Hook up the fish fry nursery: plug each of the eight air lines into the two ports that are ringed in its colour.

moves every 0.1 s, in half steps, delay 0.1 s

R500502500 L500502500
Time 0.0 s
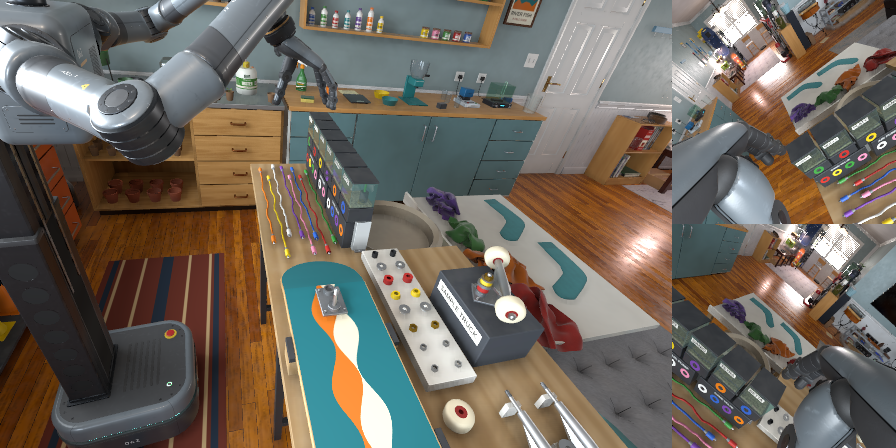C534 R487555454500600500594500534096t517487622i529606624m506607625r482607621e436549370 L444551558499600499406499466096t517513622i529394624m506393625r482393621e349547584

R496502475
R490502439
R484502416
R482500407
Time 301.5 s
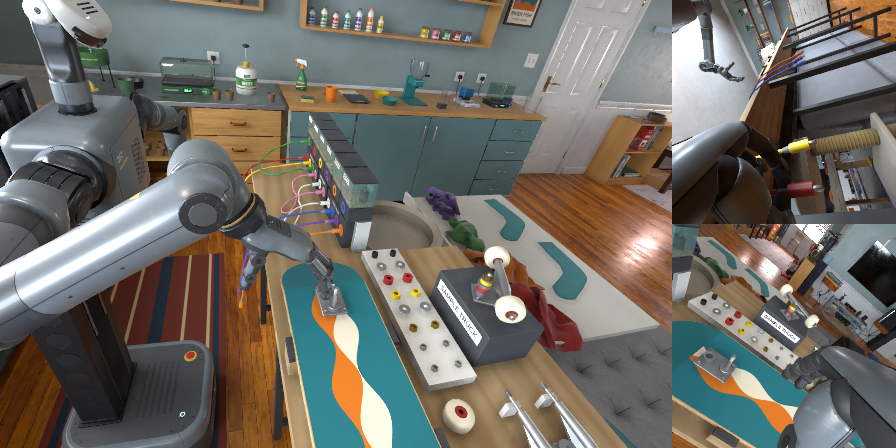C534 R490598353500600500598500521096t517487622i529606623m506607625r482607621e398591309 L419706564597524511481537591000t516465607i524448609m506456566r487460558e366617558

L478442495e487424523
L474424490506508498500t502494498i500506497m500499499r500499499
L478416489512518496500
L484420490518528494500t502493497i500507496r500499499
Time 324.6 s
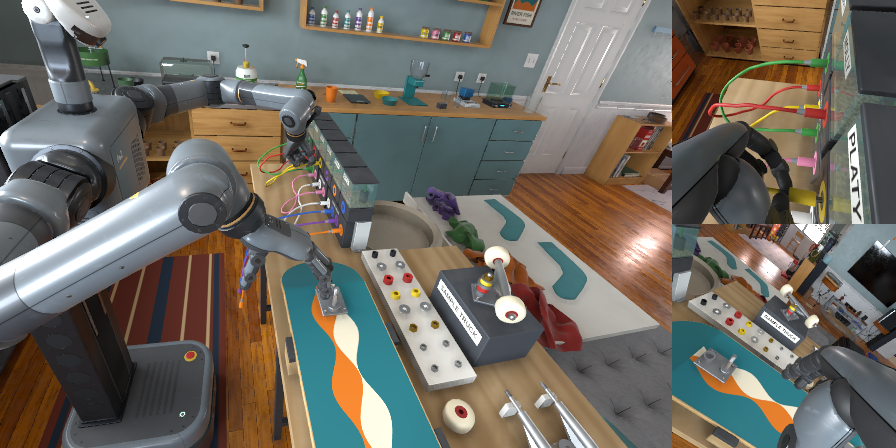C534 R490598353500600500598500521096t517487622i529606623m506607625r482607621e398591309 L492631528558582501564456437000t515465608i524448610m506455564r486457557e406586553

hold
hold
L508498497
L513498494
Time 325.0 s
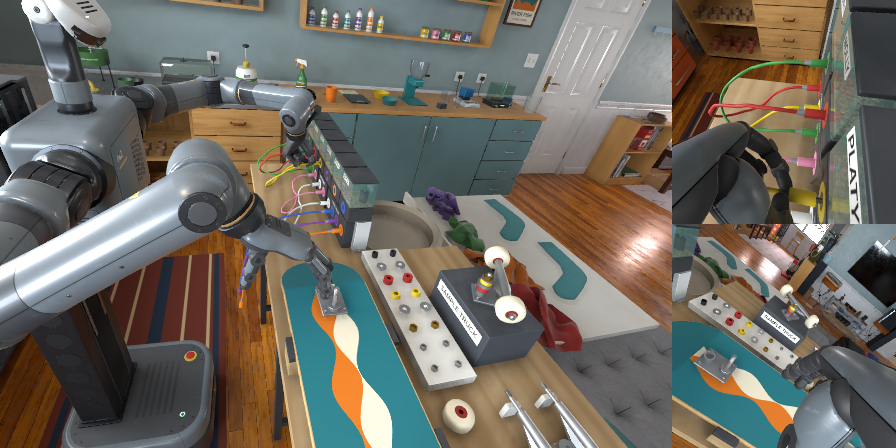C534 R490598353500600500598500521096t517487622i529606623m506607625r482607621e398591309 L492631528558582500564455437000t514464608i524448610m506455564r486457557e406586553

L520498497
L524498499
L524502499
L523504500
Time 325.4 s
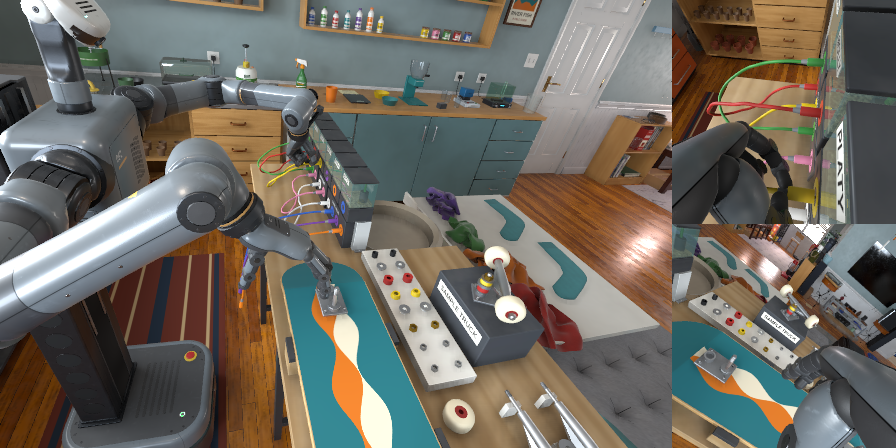C534 R490598353500600500598500521096t517487622i529606623m506607625r482607621e398591309 L494631527558582500564455438000t514463607i524448611m506455564r486457557e408586552

L523504500
L521502501
L514502499
R507506499 L503502498
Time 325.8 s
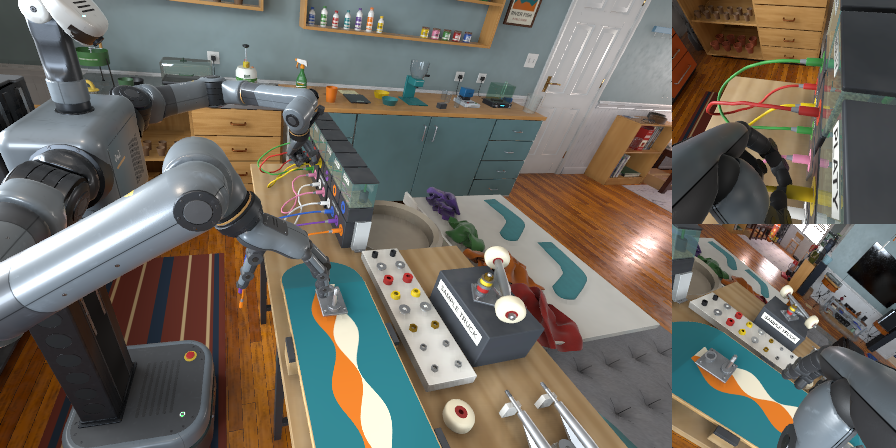C534 R489598353500600500598500521096t517487622i529606623m506607625r482607621e398591309 L494631527558582500564455438000t514462606i524447610m506455564r486457557e409586552

L498504497
L492502496
R502504499
hold
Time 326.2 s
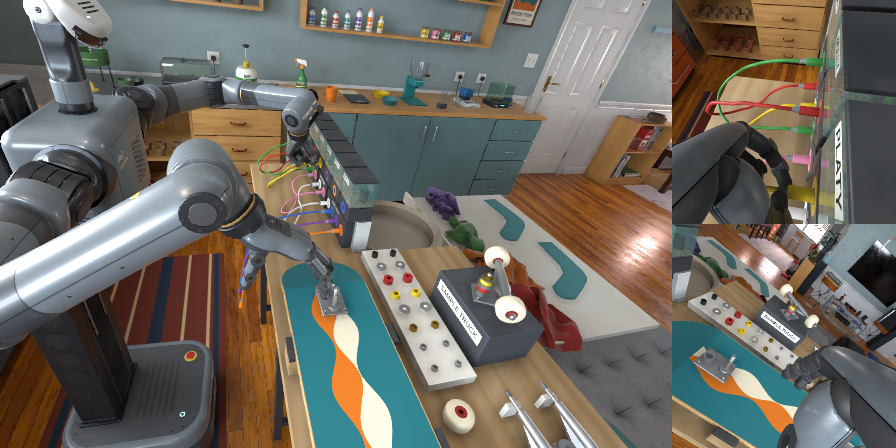C534 R490598353500600500598500521096t517487622i529606623m506607625r482607621e398591309 L494631527558581500564455437000t514463607i524447611m506455564r486457556e408586553

L495500497500500500500
R498500501
hold
R497502500
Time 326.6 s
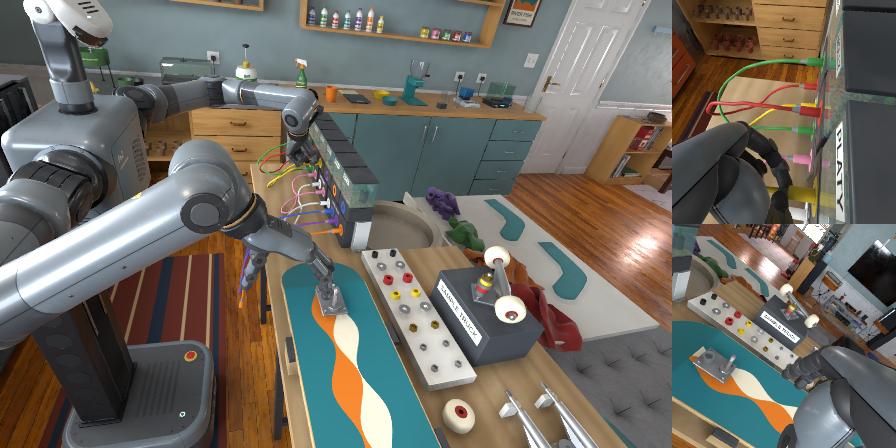C534 R491599353500600500598500521096t517487622i529606623m506607625r482607621e398591309 L494631527558582500564455438000t514463607i524448611m506455564r486457556e408586553

L505500496
L515500496
L522500498
R502504496 L527500499
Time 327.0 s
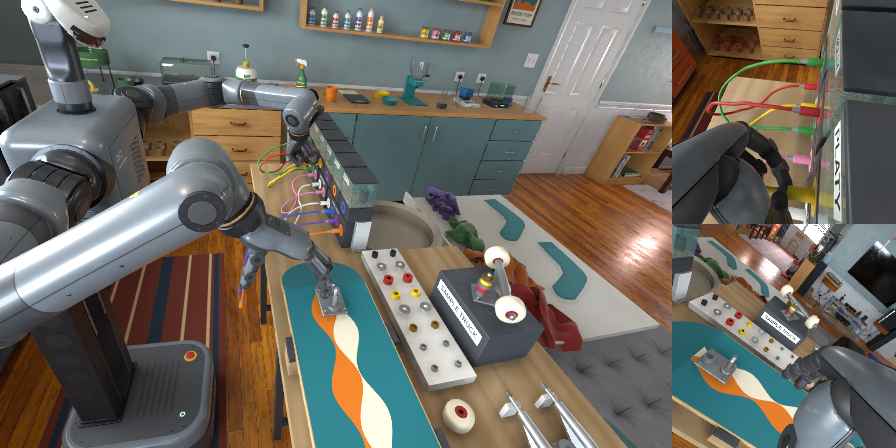C534 R490598353500600500598500521096t517487622i529606623m506607625r482607621e398591309 L494631527557582500564455438000t514463607i524447611m506455564r486457557e408586552

L530502499
L529506498
R509506498 L529506498
hold
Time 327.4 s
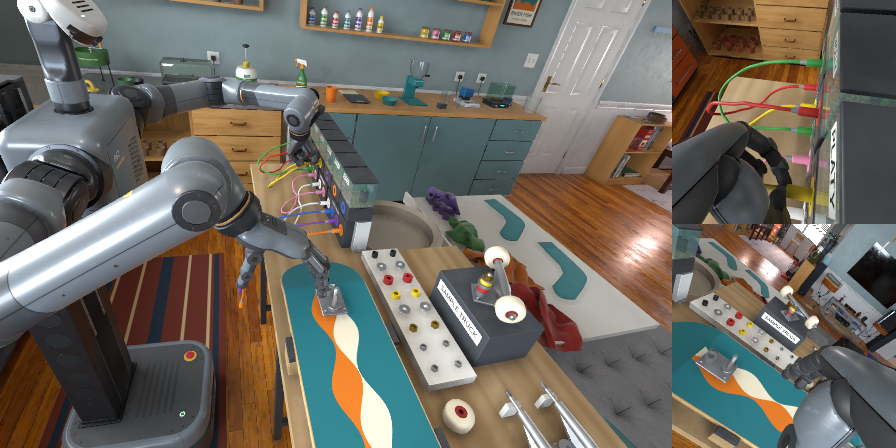C534 R489598353500600500598500521096t517487622i529606623m506607625r482607621e398591309 L494630527557582501565455438000t513461606i525446610m506455564r486457557e410586551

L519504498
L510504497
R510508500 L506504495
L503504495
